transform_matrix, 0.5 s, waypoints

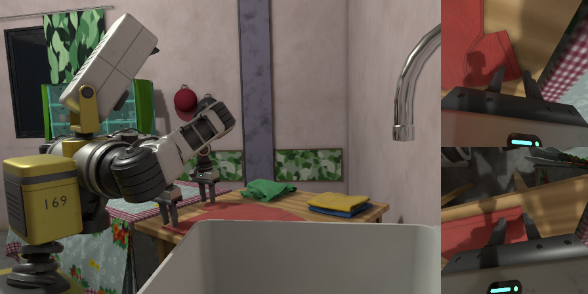R 342 108 22, 14 0 -99, -7 100 0, 36. L 599 209 23, 9 1 -100, -7 100 0, 39. Base. Camera -309 -838 400, 68 72 -12, 72 -69 -5
right matrix: -0.987 -0.066 0.144 0.342 -0.066 0.998 0.005 0.108 -0.144 -0.005 -0.990 0.022; gripper: 0.036
left matrix: -0.994 -0.071 0.085 0.599 -0.070 0.998 0.005 0.209 -0.086 -0.001 -0.996 0.023; gripper: 0.039
base: 0.000 0.000 0.000

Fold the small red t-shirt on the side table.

right matrix: -0.987 -0.066 0.145 0.342 -0.066 0.998 0.005 0.108 -0.145 -0.004 -0.989 0.016
left matrix: -0.994 -0.071 0.085 0.599 -0.071 0.997 0.005 0.209 -0.085 -0.001 -0.996 0.015
